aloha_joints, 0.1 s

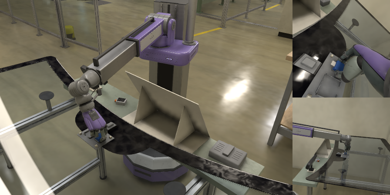R joints 3 84 288 30 -77 -75, 826 47 71, -8 -9 -99, 37 92 -12, 28, tips 14 25 122, 24 67 123, 6 68 123, -8 29 64, -17 31 56. Torso joints 702. Base. Camera 1527 596 808, -77 -36 -53, -42 91 1
[0.056, 1.469, 0.288, 0.526, -1.347, -1.317, 0.30, 0.014, 0.025, 0.122, 0.024, 0.067, 0.123, 0.006, 0.068, 0.123, -0.008, 0.029, 0.064, -0.017, 0.031, 0.056, 0.702, 0.000, 0.000, 0.000]

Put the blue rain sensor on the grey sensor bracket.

[0.056, 1.480, 0.288, 0.522, -1.359, -1.310, 0.31, 0.014, 0.024, 0.122, 0.024, 0.068, 0.123, 0.006, 0.068, 0.122, -0.008, 0.029, 0.063, -0.017, 0.031, 0.057, 0.702, 0.000, 0.000, 0.000]
